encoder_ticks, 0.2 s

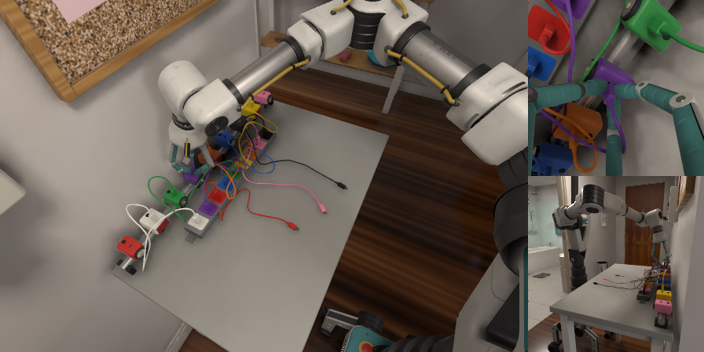R joints 110 33 -110 100 84 -70 64, 708 -130 91, 28 -3 -96, 96 7 27, 5, tips 0 -17 199, 3 1 201, -6 0 201. Torso joints 279. Base. Camera 277 201 681, 32 -53 -79, -88 -47 -4
3294,2427,791,3182,2998,1246,2776,5,0,-17,199,3,1,201,-6,0,201,279,0,0,2048

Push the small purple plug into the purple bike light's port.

3295,2428,792,3182,2999,1245,2775,4,0,-15,199,-5,-3,198,3,-2,198,279,0,0,2048
